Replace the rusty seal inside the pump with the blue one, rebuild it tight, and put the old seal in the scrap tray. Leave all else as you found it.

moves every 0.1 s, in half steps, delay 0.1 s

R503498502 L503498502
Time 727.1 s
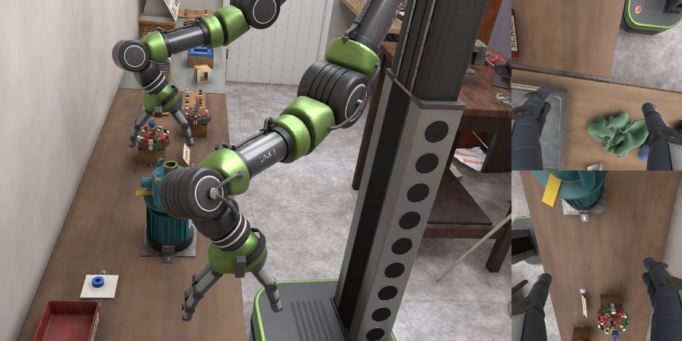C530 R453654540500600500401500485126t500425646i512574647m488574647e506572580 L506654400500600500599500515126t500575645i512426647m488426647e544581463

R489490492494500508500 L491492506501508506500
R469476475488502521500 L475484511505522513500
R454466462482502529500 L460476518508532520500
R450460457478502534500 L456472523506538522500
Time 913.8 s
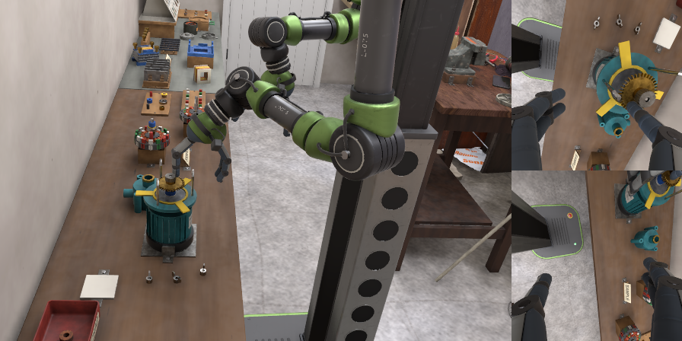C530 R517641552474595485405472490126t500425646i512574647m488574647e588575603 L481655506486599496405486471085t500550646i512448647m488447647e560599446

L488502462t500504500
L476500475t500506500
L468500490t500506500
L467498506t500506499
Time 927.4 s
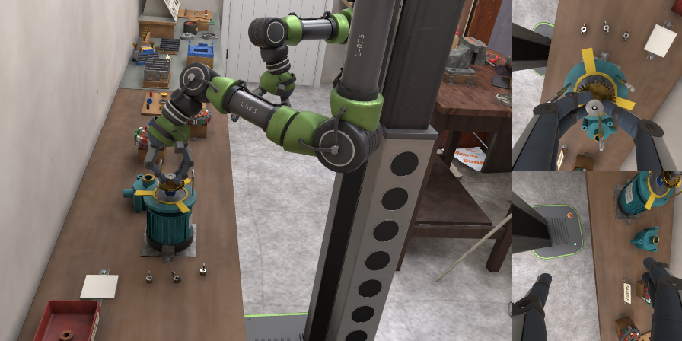C530 R517641552474595485405472490126t500425646i512574647m488574647e588575603 L465654498501600500406501466013t500515644i512486646m488484646e553601457

L502496501500560503500
hold
hold
hold
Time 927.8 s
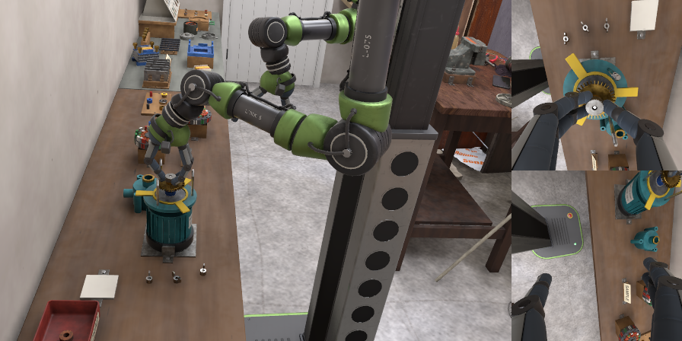C530 R517641552474595485405472490126t500425646i512574647m488574647e588575603 L465654498500600500400500504013t500515644i512486646m488484646e557600455

hold
Lt500483492i500513495m500515494
Lt500501500i500501500m500501500
Lt500501500i500499500m500499500
L503498500t500502500i500498500m500497500
Lt500502500i500497500m500496500
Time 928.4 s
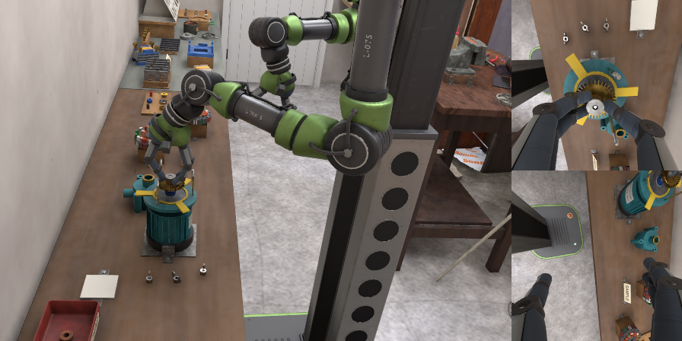C530 R517641552474595485405472490126t500425646i512574647m488574647e588575603 L465654498500600500400500505017t500518645i512484646m488483647e558600455

Lt500502500i500497500
Li500497500
hold
Lt500501500i500498500m500499500
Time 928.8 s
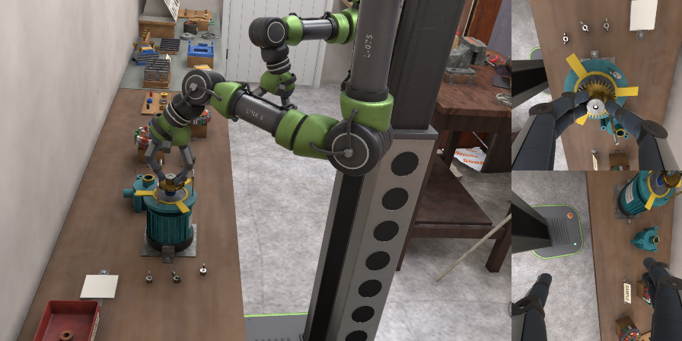C530 R517641552474595485405472490126t500425646i512574647m488574647e588575603 L465654498500600500400500505024t500520645i512480646m488479647e558600455

Lt500502500m500499500
L501490498
L500472500t500502500i500499500
L500456500
L500448500
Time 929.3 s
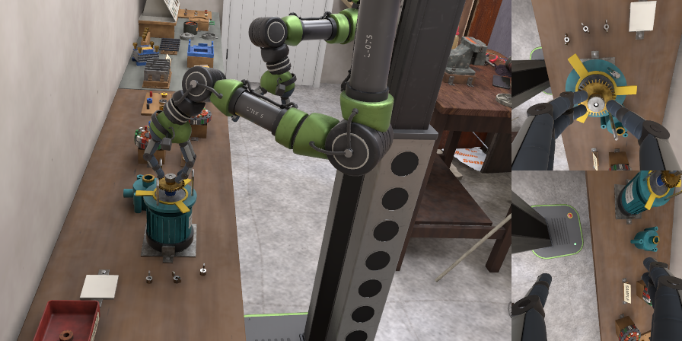C530 R517641552474595485405472490126t500425646i512574647m488574647e588575603 L465651498499600500400499505027t500523645i512479647m488479647e558600455

L501454498501494498500
L501466498501482498500
L498482499500472500500
L500492500500464500500
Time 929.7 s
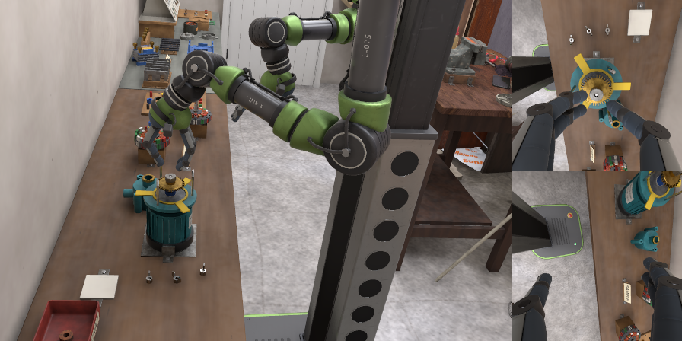C530 R517641552474595485405472490126t500425646i512574647m488574647e588575603 L465643498500600500400500498028t500523645i512478647m488479647e557600455

L500498500500460500500
L501498498500456500500
L501498498498456499500
L501500498498456499500
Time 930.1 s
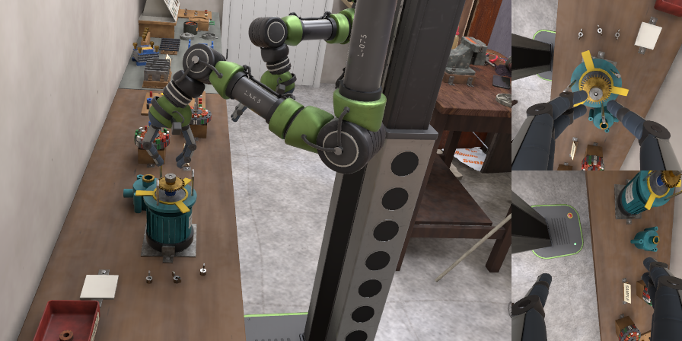C530 R517641552474595485405472490126t500425646i512574647m488574647e588575603 L465643498500600500404500473028t500523645i512478647m488479647e554601456

L501500498500458500500
L500500500500458500500
L500500500500458500500
L501500498498456499500
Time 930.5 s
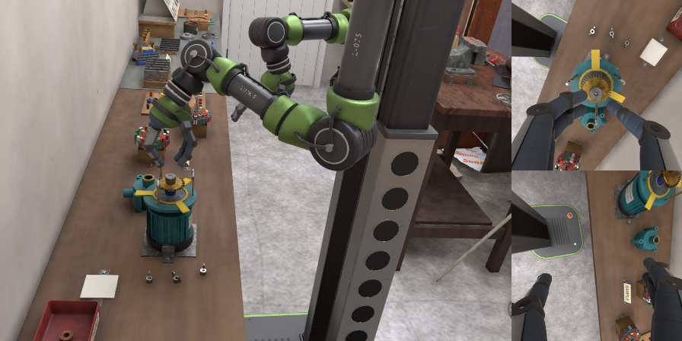C530 R517641552474595485405472490126t500425646i512574647m488574647e588575603 L465643498500600500414500448028t500523645i512478647m488479647e551601458

L501500498500456500500
L501498498500458500500
L501500498500458500500
L501500498500458500500
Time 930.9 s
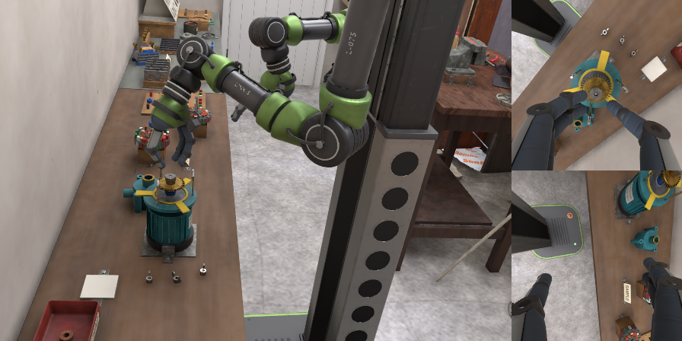C530 R517641552474595485405472490126t500425646i512574647m488574647e588575603 L465643498500600500432500427028t500523645i512478647m488479647e547601461

L501506498498462499500
L501516498498470499500
L500530500500482500500
L501542498500490500500
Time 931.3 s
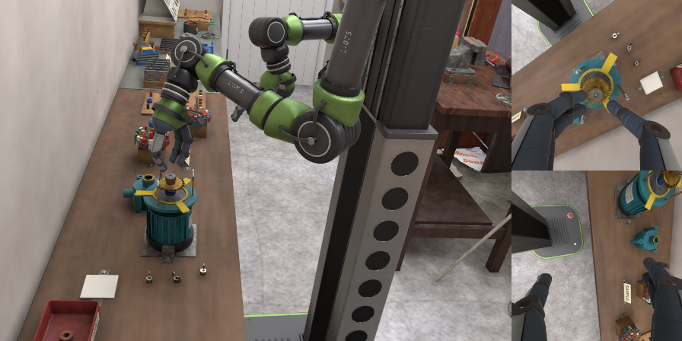C530 R517641552474595485405472490126t500425646i512574647m488574647e588575603 L465645498500600500450500414028t500523645i512478647m488479647e544601463

L501546498
L501542498
L501530498
hold
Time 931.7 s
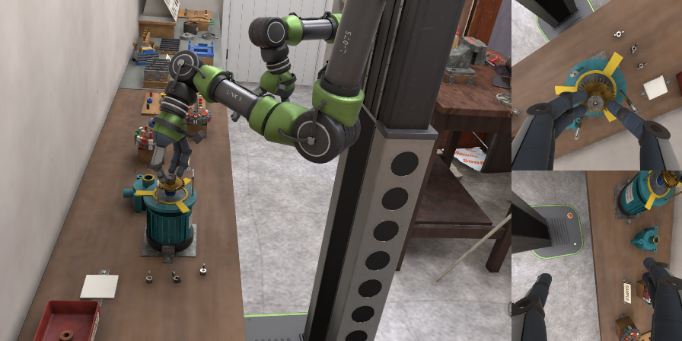C530 R517641552474595485405472490126t500425646i512574647m488574647e588575603 L465653498500600500452500412028t500523645i512478647m488479647e544601464

hold
Lt500501501
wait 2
Lt500495500i500505500m500506500
hold
L501500498t500494500i500505500m500506500
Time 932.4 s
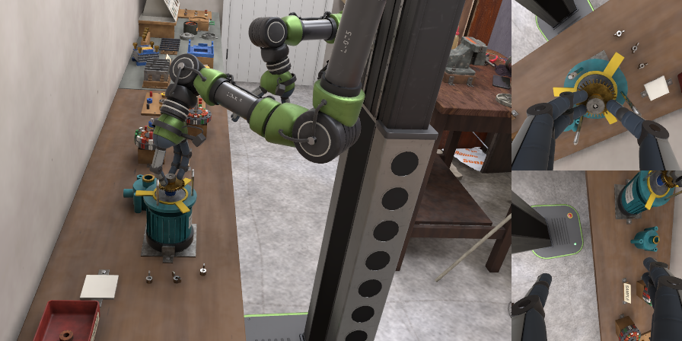C530 R517641552474595485405472490126t500425646i512574647m488574647e588575603 L465654498500600500452500412026t500522646i512479647m488480647e544601463

Lt500495500i500505500m500503500
Lt500499499i500501499m500502499
Lt500487494i500510496m500512495
Lt500475486i500520491m500522490
Lt500467480i500526487m500528486
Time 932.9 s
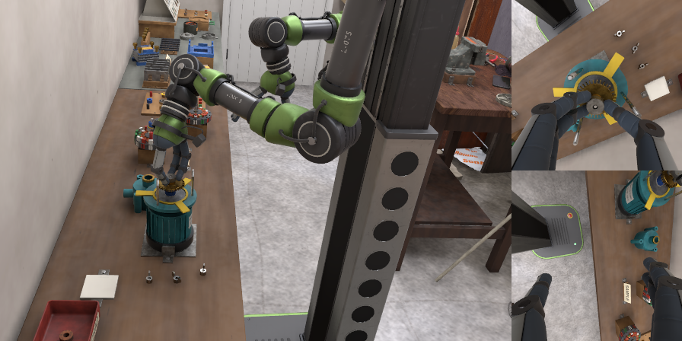C530 R517641552474595485405472490126t500425646i512574647m488574647e588575603 L465654498500600500452500412015t500516645i512484646m488484646e544601463

Lt500469482i500525488
Lt500474486i500520491m500524489
Lt500479490i500516494m500520492
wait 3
L502498501500532500500
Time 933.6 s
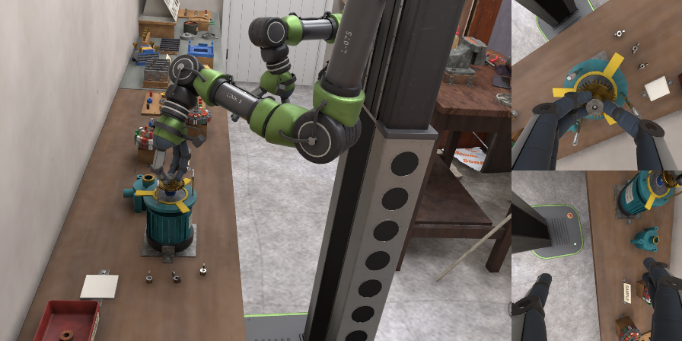C530 R517641552474595485405472490126t500425646i512574647m488574647e588575603 L465654497500600500452500412014t500515644i512485646m488484646e544601463

L502498501500562500500
L502498501500584500500t500477489i500518492m500521491
L502498501500588500500t500474486i500521490m500524489
L502498501502590501500t500471484i500523489m500526488
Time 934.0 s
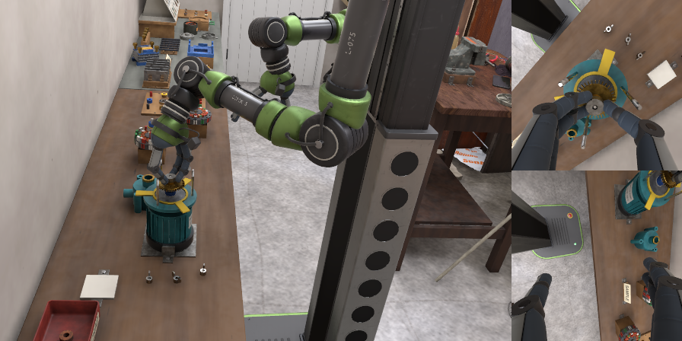C530 R517641552474595485405472490126t500425646i512574647m488574647e588575603 L465654498501600500428500430014t500516644i512485646m488484646e548601460

L502498501502590501500t500470482i500524488m500527486
L502498501500590503500
L502498501500586503500i500523489m500527487
L502498501500560503500
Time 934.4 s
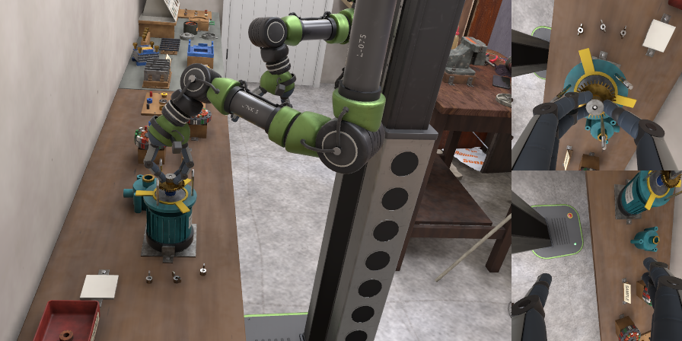C530 R517641552474595485405472490126t500425646i512574647m488574647e588575603 L465654498501600500402501479013t500515644i512486645m488485646e555601456

hold
hold
hold
hold
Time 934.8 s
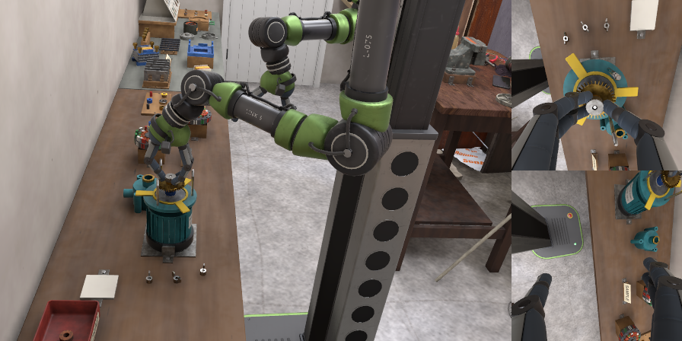C530 R517641552474595485405472490126t500425646i512574647m488574647e588575603 L465654498500600500400500504013t500515644i512486645m488485646e558600455

L503498500500502500500t500484493i500512495m500514494
Lt500501500i500501500m500501500
Lt500501500i500499500m500499500
L503498500t500502500i500498500m500497500
Lt500502500i500497500m500496500
Li500497500
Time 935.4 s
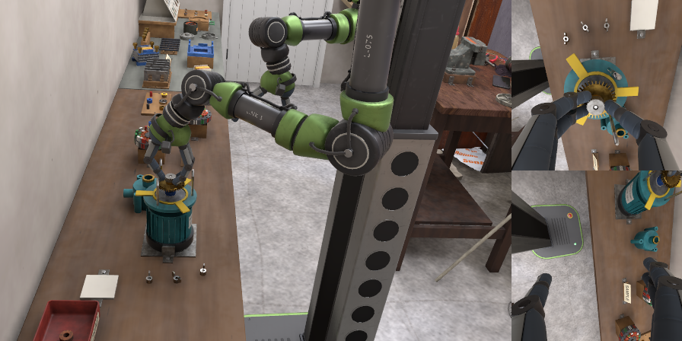C530 R517641552474595485405472490126t500425646i512574647m488574647e588575603 L465654498500600500400500505019t500519645i512484646m488482646e558600455

Lt500501499
hold
L501490498
L501472498
L500456500
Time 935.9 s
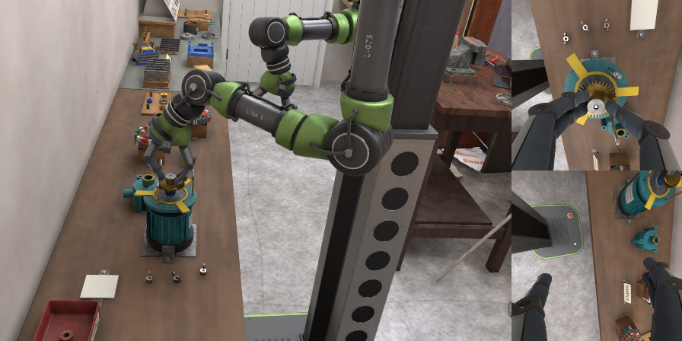C530 R517641552474595485405472490126t500425646i512574647m488574647e588575603 L465653498500600500400500505023t500521644i512481646m488480647e558600455

L500448500t500500501i500499500m500499500
L500454500500494500500t500501501i500498500
L500468500500482500500t500502501m500499500
L500482500500470500500i500498501m500499500
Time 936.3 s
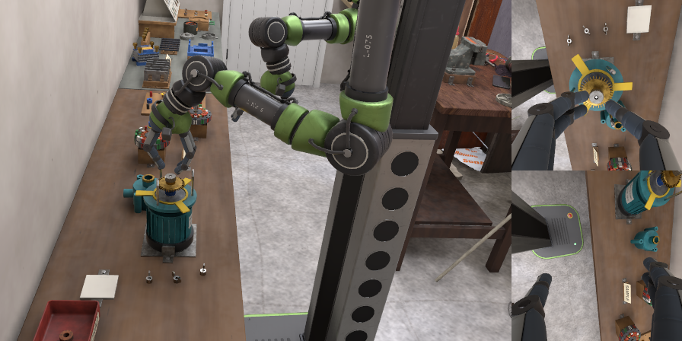C530 R517641552474595485405472490126t500425646i512574647m488574647e588575603 L465645498500600500400500504024t500521644i512480646m488479647e557600455

L500490500500462500500
L501496498500460500500t500501501
L501500498500458500500
L501500498500458500500
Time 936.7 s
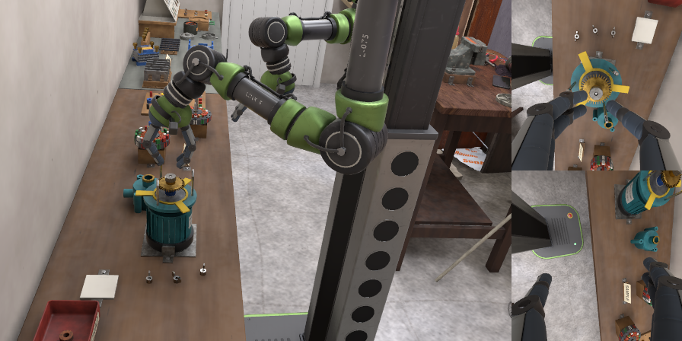C530 R517641552474595485405472490126t500425646i512574647m488574647e588575603 L465643498500600500401500483027t500523645i512478647m488478647e555601456

L501500498498456499500
L501500498498456499500
L501500498500456500500
L500498500500458500500
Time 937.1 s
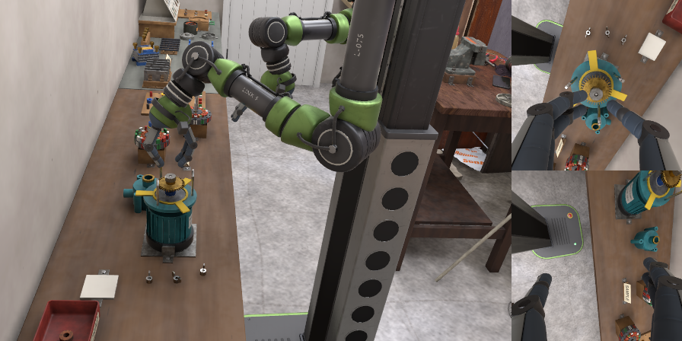C530 R517641552474595485405472490126t500425646i512574647m488574647e588575603 L465643498500600500410500457028t500523646i512478647m488478647e552601458

L501500498500458500500
L501500498500458500500
L501500498500458500500
L501500498498456499500
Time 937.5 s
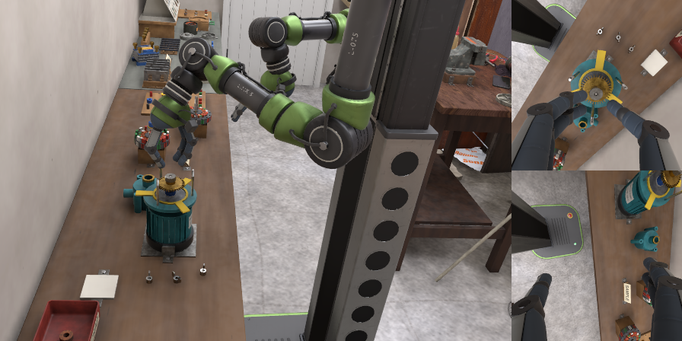C530 R517641552474595485405472490126t500425646i512574647m488574647e588575603 L465643498500600500425500434028t500523646i512478647m488478647e548601460

L500498500500456500500
L500506500500462500500
L501516498500472500500
L501530498500482500500
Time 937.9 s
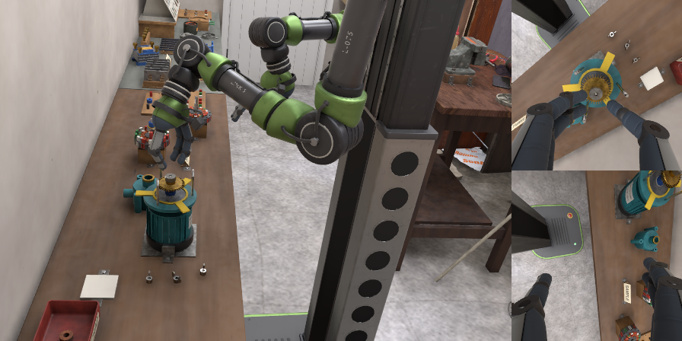C530 R517641552474595485405472490126t500425646i512574647m488574647e588575603 L465643498500600500445500417028t500523646i512478647m488478647e545601463

L501540498
L501546498
L501542498
L501530498
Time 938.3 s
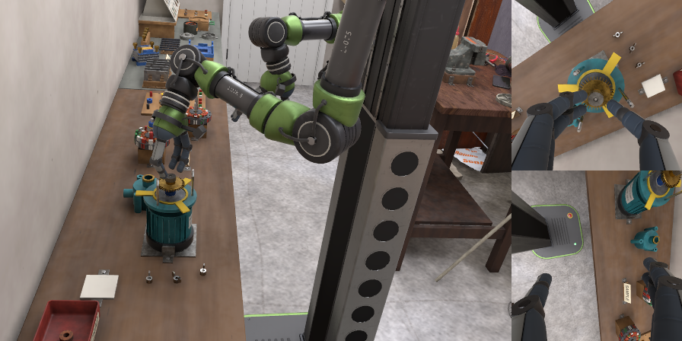C530 R517641552474595485405472490126t500425646i512574647m488574647e588575603 L465650498500600500452500412028t500523646i512478647m488478647e544601463

L501516498
L501506498500500500500
hold
hold
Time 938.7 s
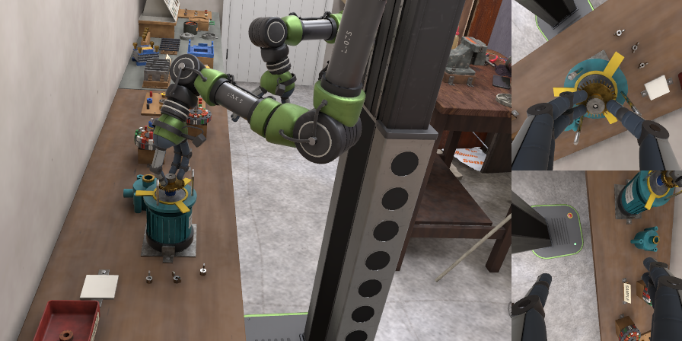C530 R517641552474595485405472490126t500425646i512574647m488574647e588575603 L465654498500600500452500413027t500523646i512478647m488478647e544601463

Lt500495500i500505500m500504500
Li500506500m500505500
Lt500495500i500506500m500505500
Lt500495500i500506500m500505500
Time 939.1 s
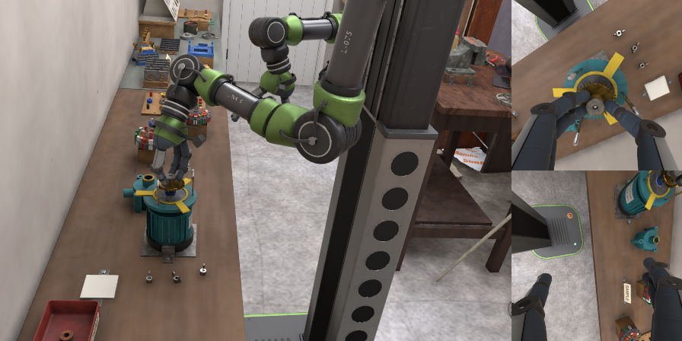C530 R517641552474595485405472490126t500425646i512574647m488574647e588575603 L465654498500600500452500413020t500519646i512482647m488482647e544601463

Lt500494498i500505498m500505498
Lt500481491i500515493m500515494
Lt500470483i500524488m500523489
Lt500468480i500526487m500526487
Lt500468481m500527487
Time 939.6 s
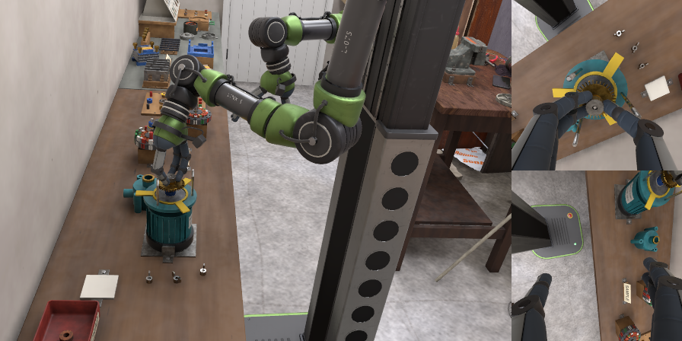C530 R517641552474595485405472490126t500425646i512574647m488574647e588575603 L465654497500600500452500412013t500515644i512485646m488484646e544601463

Lt500469482
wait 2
L502496501500530500500
L500496503500562500500
L500496503500584500500
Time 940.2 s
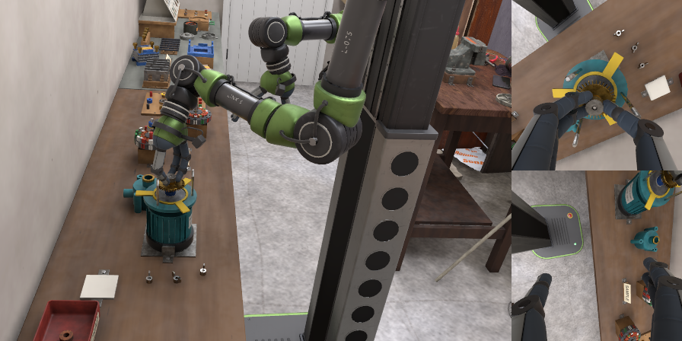C530 R517641552474595485405472490126t500425646i512574647m488574647e588575603 L465654497500600500448500415013t500515644i512486646m488484646e545601463

L500496503500590500500
L502496501500590500500
L503496502499592502500
L503498502500592503500
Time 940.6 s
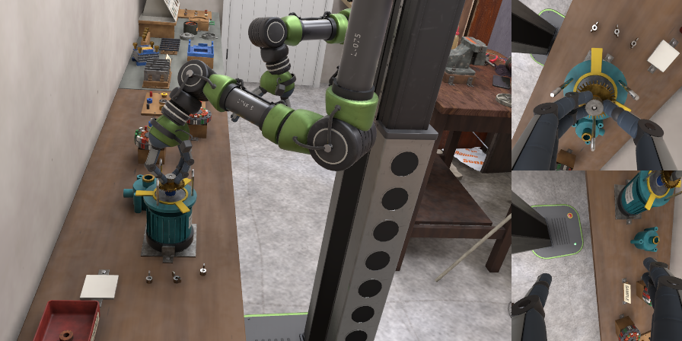C530 R517641551474595485405472490126t500425646i512574647m488574647e588575603 L465654497501600500412501452013t500515644i512486646m488484646e551601458

L503496502500586503500
L503496500500560503500
Li500528487m500524488
L503498495500512500500
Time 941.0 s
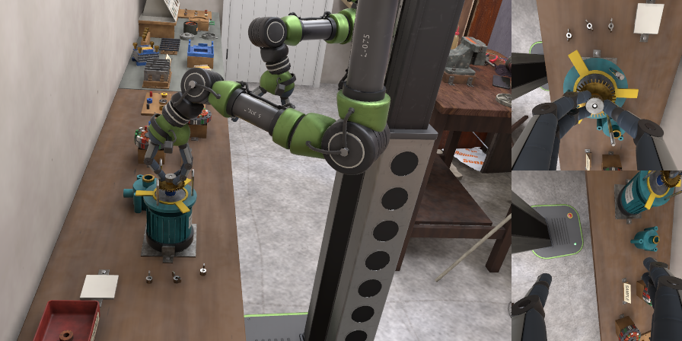C530 R517641552474595485405472490126t500425646i512574647m488574647e588575603 L465654498500600500400500500013t500515644i512484646m488487646e557600455

hold
hold
Lt500471483i500528487m500522489
Lt500485494i500514495m500511496
